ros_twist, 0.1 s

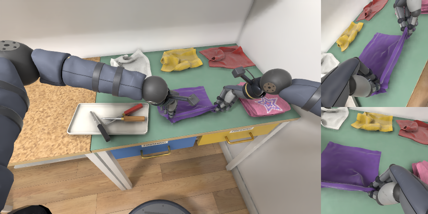R 527 -188 850, -27 41 -87, 96 6 -27, 0, tips 15 40 124, 25 49 125, 5 48 126, -13 47 121, -28 49 109. L 481 -8 850, -12 -7 -99, -96 26 10, 0, tips 14 -40 125, 19 -53 126, 4 -51 125, -12 -47 122, -28 -49 109. Base. Head 5 52. Camera 125 6 1343, 61 5 -79, 9 -100 0

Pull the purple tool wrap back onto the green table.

right_twist: {linear: {x: -0.051, y: -0.015, z: -0.010}, angular: {x: -0.06, y: 0.12, z: 0.00}}
right_gripper: {position: 0.000}
right_thumb: {thumb_x: 0.000, thumb_y: 0.000, thumb_z: 0.000}
right_index: {index_x: 0.000, index_y: 0.000, index_z: 0.000}
right_middle: {middle_x: 0.000, middle_y: 0.000, middle_z: 0.000}
right_ring: {ring_x: 0.000, ring_y: 0.000, ring_z: 0.000}
right_little: {little_x: 0.000, little_y: 0.000, little_z: 0.000}
left_twist: {linear: {x: -0.045, y: -0.020, z: -0.009}, angular: {x: 0.08, y: 0.13, z: 0.00}}
left_gripper: {position: 0.000}
left_thumb: {thumb_x: 0.000, thumb_y: 0.000, thumb_z: 0.000}
left_index: {index_x: 0.000, index_y: 0.000, index_z: 0.000}
left_middle: {middle_x: 0.000, middle_y: 0.000, middle_z: 0.000}
left_ring: {ring_x: 0.000, ring_y: 0.000, ring_z: 0.000}
left_little: {little_x: 0.000, little_y: 0.000, little_z: 0.000}
cmd_vel: {linear: {x: 0.000, y: 0.000}, angular: {z: 0.00}}
head: {pan: 0.00, tilt: 0.00}
